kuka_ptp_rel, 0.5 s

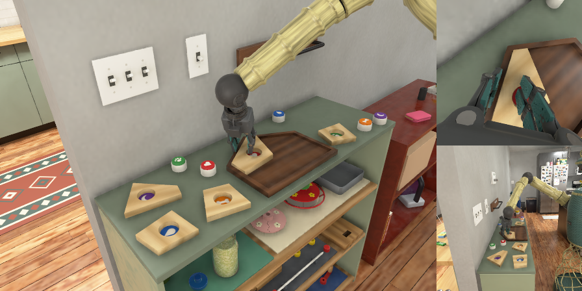R joints 126 13 45 99 -73 -72 -46, 768 -59 46, 16 -37 -91, -91 -41 1, 39. Torso joints 573. Base. Camera 199 622 582, 60 -60 -52, -73 -68 -5

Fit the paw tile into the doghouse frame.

PTP_REL {A1 1.85, A2 1.18, A3 0.86, A4 0.26, A5 1.41, A6 -1.92, A7 -0.63}
GRIP(35.5)
